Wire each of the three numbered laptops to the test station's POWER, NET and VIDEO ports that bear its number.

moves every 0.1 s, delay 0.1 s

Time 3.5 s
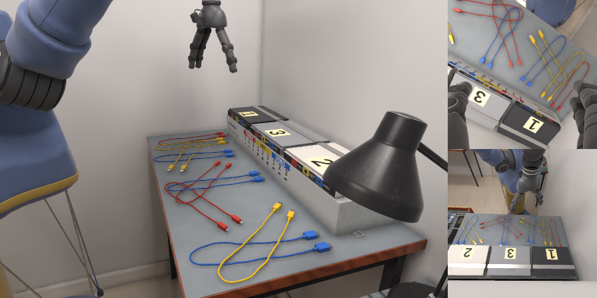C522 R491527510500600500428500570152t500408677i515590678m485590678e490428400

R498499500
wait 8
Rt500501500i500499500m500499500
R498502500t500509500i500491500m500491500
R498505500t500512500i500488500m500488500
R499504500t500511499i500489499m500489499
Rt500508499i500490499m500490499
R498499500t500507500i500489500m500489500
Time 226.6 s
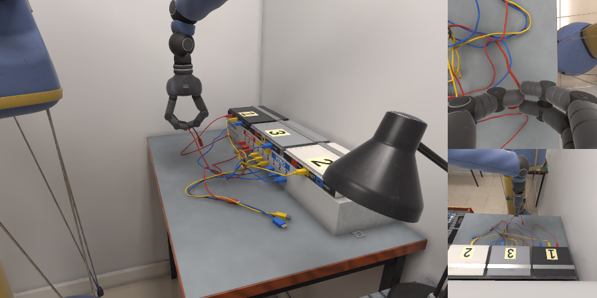C522 R468578489500600500402500478000t500490659i515506660m485506660e531457411

R483523495500480500500
R487521496500485500500
R491515497500490500500
R494508499500494500500
hold
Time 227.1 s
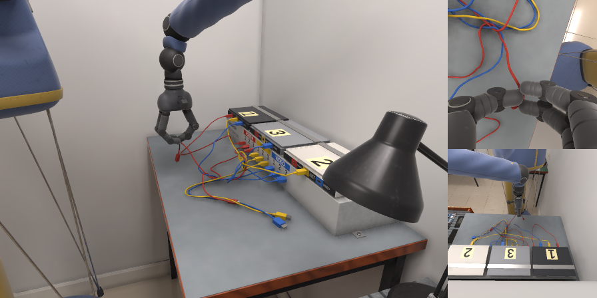C522 R463588487500600500411500454000t500490659i515506660m485506660e531463416

R498499500
hold
hold
hold
hold
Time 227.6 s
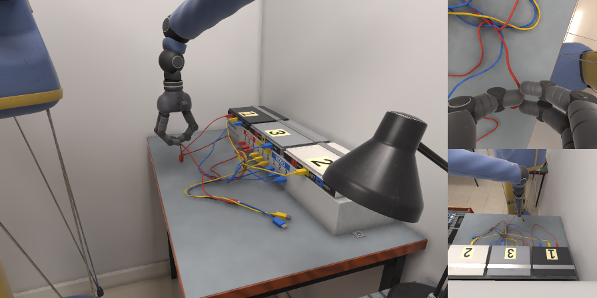C522 R462588487500600500411500453000t500490659i515506660m485506660e531464416

hold
hold
hold
hold
R496502506500501500500
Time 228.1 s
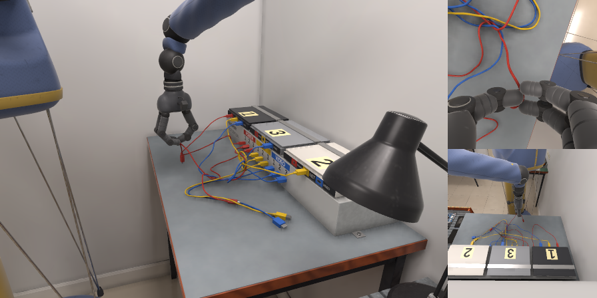C522 R462588487500600500411500454000t500490659i515506660m485506660e531464416

R493506512501502500500
R491509518500504500500
R490511520500505500500e500508524
R491514518500504500500e501510519
R493516511501503500500e499513509
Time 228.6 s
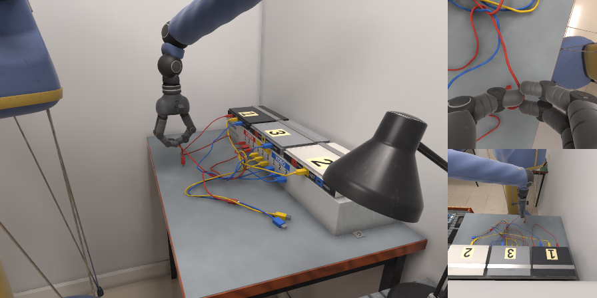C522 R459593495500600500409500459000t500490659i515506660m485506660e531467426

R496518503e500512500
R498517496e499512494
R499516493
R500515491
R501514489
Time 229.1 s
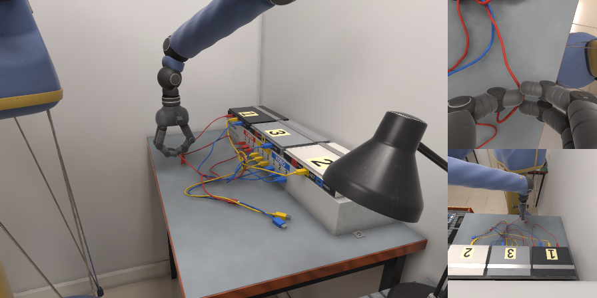C522 R458603494500600500408500461000t500490659i515506660m485505660e531474428

R501513488
R501513487
R501512487
R501511488
R501511489
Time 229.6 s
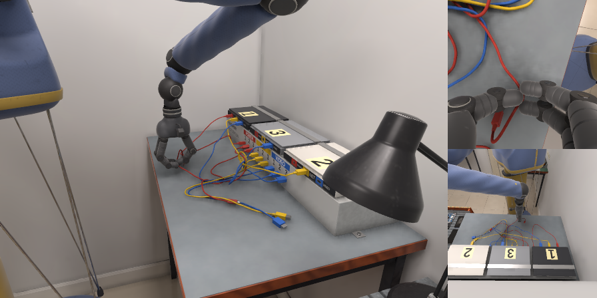C522 R460610488500600501408500460000t500490659i515506660m485505660e530479422

R501510491
R501509492
R500506494
R499504496
R499501498
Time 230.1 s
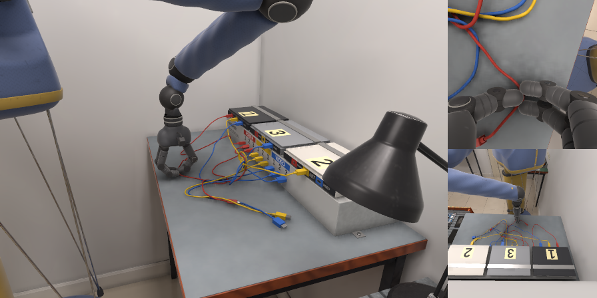C522 R461616484500600501408500460000t500490659i515506660m485505660e530482416

hold
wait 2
Rt500506496i500496497m500496497
Rt500498498i500504499m500504499
Rt500490499i500514500m500514500
Rt500486501i500516501m500517501
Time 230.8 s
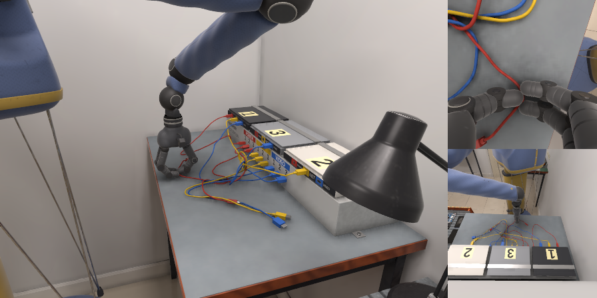C522 R461616484500600501408500460000t500489658i515507659m485507659e530483416

Rt500488501i500514501m500515501
Rt500494500i500507500m500507500
Ri500502500m500502500
hold
R498496500
